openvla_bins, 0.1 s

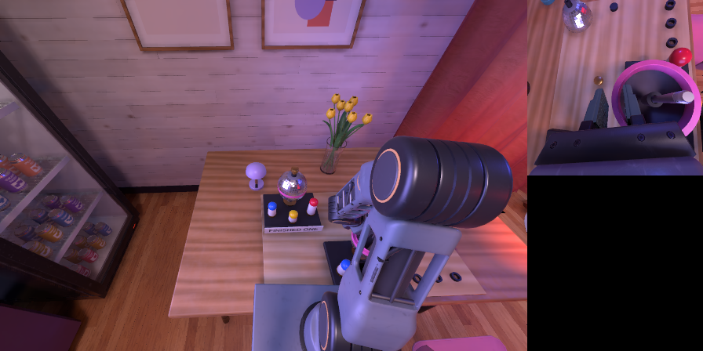R 350 161 673, 70 34 63, 22 74 -64, 26. Base. Camera 776, 0 -68 -73

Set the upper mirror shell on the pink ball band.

129 121 126 128 129 128 71 128 128 128
